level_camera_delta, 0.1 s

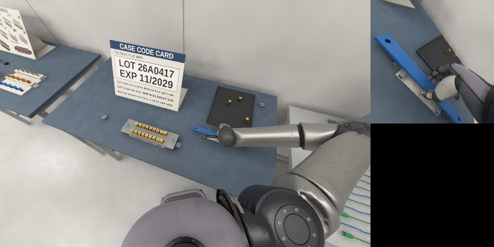R 173 617 302, -1 100 0, 34 0 94, 23, tips 13 21 104, 20 56 105, 5 56 105, -8 34 53. Base. Head -10 59. Camera 641, 0 86 52, 100 0 0

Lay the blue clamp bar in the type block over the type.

R500481501500500500485t501512497i499494499m500493498r500500498 B500500500
